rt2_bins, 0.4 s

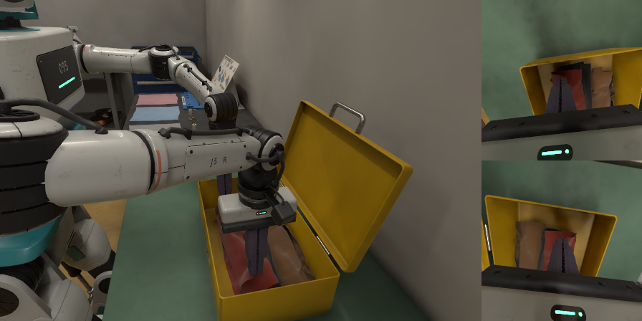R 515 -313 74, 3 0 -100, -100 -4 -3, 3. L 490 -81 69, 3 0 -100, 100 4 3, 3. Base. Camera 398 -687 511, 19 87 -46, 98 -20 3

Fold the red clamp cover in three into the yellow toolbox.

0 138 129 119 128 126 128 249 135 129 121 128 126 128 255 128 128 128
